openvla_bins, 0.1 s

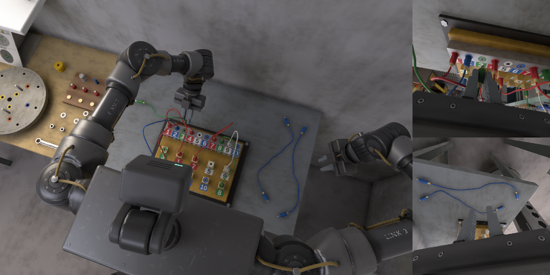R 410 94 1045, -26 32 91, 12 95 -30, 21. L -80 -72 1193, -19 77 61, 92 35 -15, 13. Base. Camera 1238, -4 -30 -95

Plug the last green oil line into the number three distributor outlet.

128 128 128 128 128 128 49 126 134 132 128 128 128 0 128 128 128
